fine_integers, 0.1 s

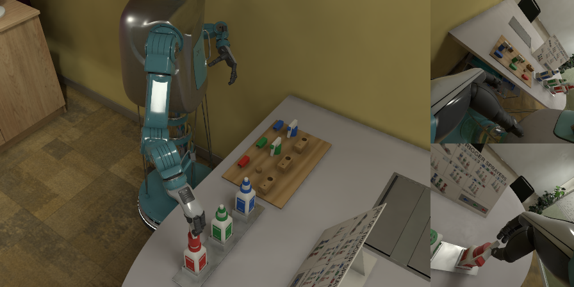R 241 -727 258, -1 0 -100, 69 -72 0, 23, tips 15 27 125, 21 65 126, 4 66 126. L 190 133 183, -32 -92 -22, -80 14 58, 96, tips 15 12 123, 21 -106 124, 4 -106 125. Base. Camera 428 -1448 1281, -12 71 -69, 99 16 -1
24109,-72661,25794,29150,11685,-147,2345,1538,2745,12461,2076,6547,12576,411,6632,12570,19032,13280,18330,14604,-10775,4294,9600,1520,1198,12310,2117,-10568,12423,409,-10622,12529,0,0,0

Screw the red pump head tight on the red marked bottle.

24030,-72588,25733,25866,17847,18,2333,1533,2758,12461,2074,6539,12577,413,6639,12567,19059,13246,18298,14607,-10775,4292,9600,1520,1198,12310,2117,-10568,12423,409,-10622,12529,-17,-5,0
